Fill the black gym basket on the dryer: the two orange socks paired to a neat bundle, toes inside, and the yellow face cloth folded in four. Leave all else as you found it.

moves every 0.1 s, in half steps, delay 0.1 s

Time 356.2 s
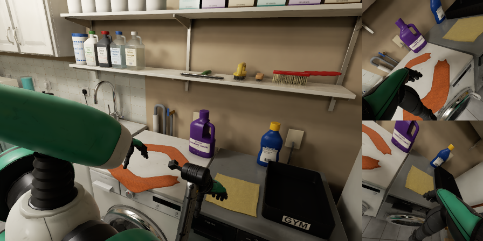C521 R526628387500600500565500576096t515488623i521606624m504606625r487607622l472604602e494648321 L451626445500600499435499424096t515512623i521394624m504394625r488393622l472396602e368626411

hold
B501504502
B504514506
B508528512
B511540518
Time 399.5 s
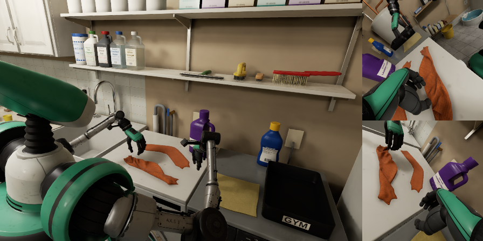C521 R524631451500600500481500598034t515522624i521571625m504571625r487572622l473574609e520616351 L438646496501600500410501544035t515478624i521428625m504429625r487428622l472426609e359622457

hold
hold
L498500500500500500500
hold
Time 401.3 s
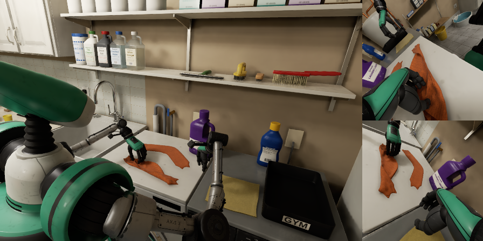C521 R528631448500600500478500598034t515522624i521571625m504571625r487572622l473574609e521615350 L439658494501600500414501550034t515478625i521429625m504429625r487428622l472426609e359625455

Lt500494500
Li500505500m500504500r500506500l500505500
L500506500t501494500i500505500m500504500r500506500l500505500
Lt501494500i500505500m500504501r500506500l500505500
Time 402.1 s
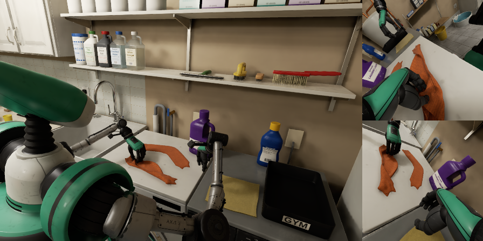C521 R528631448500600500478500598034t515522624i521571625m504571625r487572622l473574609e521615350 L439658495501600500414501550015t515468625i521439626m504438626r487442622l472438609e359625455

Lt500493500i500506500m500505500r500506500l501505500
Lt500493500i500506500m500506500r500506499l501506500
Lt500492499i500507499m500506499r500506499l500505500
Lt500492499i500508498m500506499l500505500
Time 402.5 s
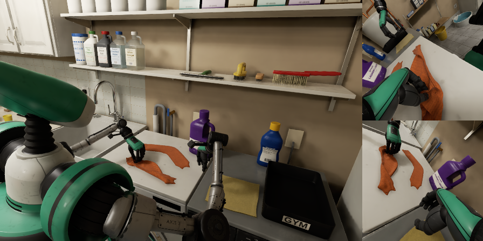C521 R528631448500600500478500598034t515522624i521571625m504571625r487572622l473574609e521615350 L439658495502600500414501550003t515463626i521445626m504445626r487450622l473445609e359625455

Lt500496498m500507499l500505500
Li499503499
Lt501486496i499507498m500504498
Lt503468487i498515493m501507495
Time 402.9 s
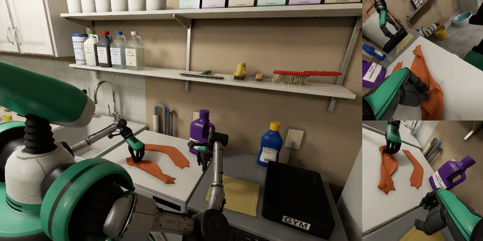C521 R528631448500600500478500598034t515522624i521571625m504571625r487572622l473574609e521615350 L439658494502600500414502550001t515464626i521448626m504449626r487453621l472451609e359625455

Lt506454475i498523488m501511493
Lt507450470i497526486m501513492
hold
hold
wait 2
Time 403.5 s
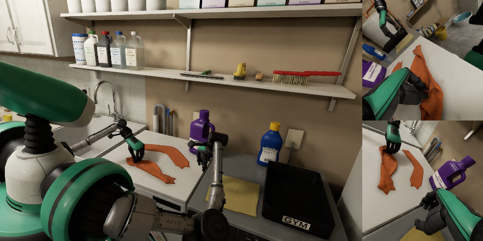C521 R528631448500600500478500598034t515522624i521571625m504571625r487572622l473574609e521615350 L439658495502600500414502550000t515461625i522447626m505447626r487453621l472451609e359625455

L508474497
L515446494498500502500
L523420491
L528410486500500502500t507453471
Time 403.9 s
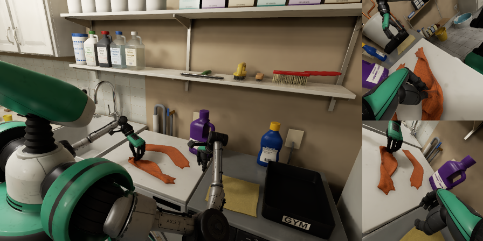C521 R528631449500600500478500598034t515522624i521571625m504571625r487572622l473574609e521615350 L441651494501600499414501550000t515460625i522447626m505446626r487453621l472451609e361623456

L534404483
L540406483500498500500
L548408480497496496500
L553408477495492493500
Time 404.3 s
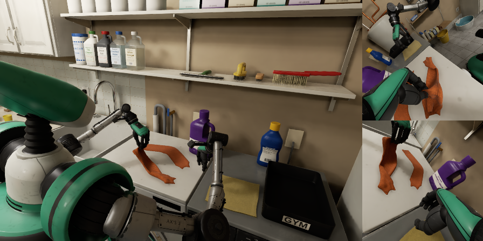C521 R528631448500600500478500598034t515522624i521571625m504571625r487572622l473574609e521615350 L449631491501600499413501549000t515460625i522447626m505446626r487453621l472451609e368617460

L559410474495490493500
L563414472495490493500
L565416471497492490500
L563416472497492490500
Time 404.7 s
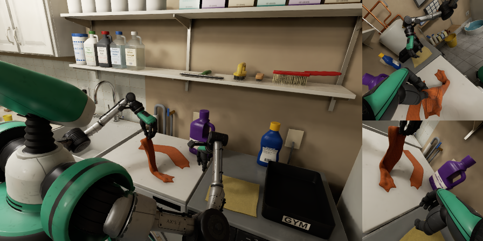C521 R528631448500600500478500598034t515522624i521571625m504571625r487572622l473574609e521615350 L462613485506600496410507543000t515460625i522447626m505446626r487453621l472451609e378609462

L561416472497490490500
L561420472497490490500e538448501
L557424474497492490500e525442505
L553430475494494489500e517442504
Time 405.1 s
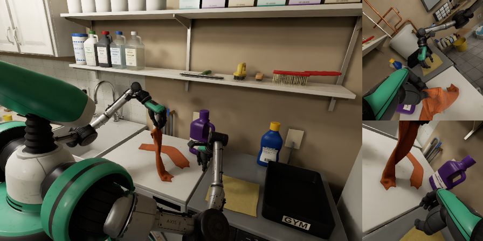C521 R528631448500600500478500598034t515522624i521571625m504571625r487572622l473574609e521615350 L475595479513599494408514537000t515460625i522446626m505446626r487453621l472451609e388600462

L551434477494494487500e520452497
L550434479496492486500
L546444480496492488500
L538452483497494490500
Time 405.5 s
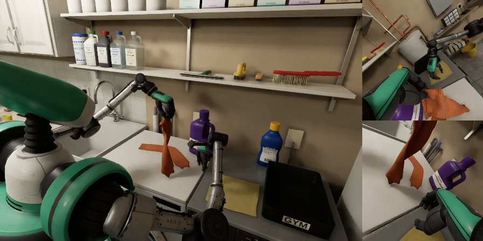C521 R528631448500600500478500598034t515522624i521571625m504571625r487572622l473574609e521614350 L486582475521597492408523532000t515460625i522446626m505446626r487453621l472451609e393588461

L523472489
hold
hold
hold
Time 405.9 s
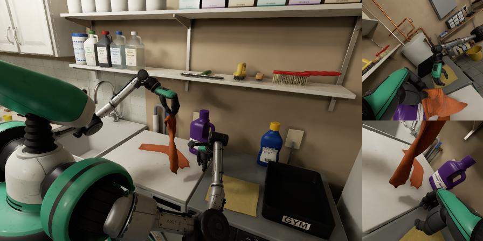C521 R528631448500600500478500598034t515522624i521571625m504571625r487572622l473574609e521615350 L491577473524597491408526530000t515460625i522446626m505446626r487453621l472451609e396584459

hold
hold
hold
hold
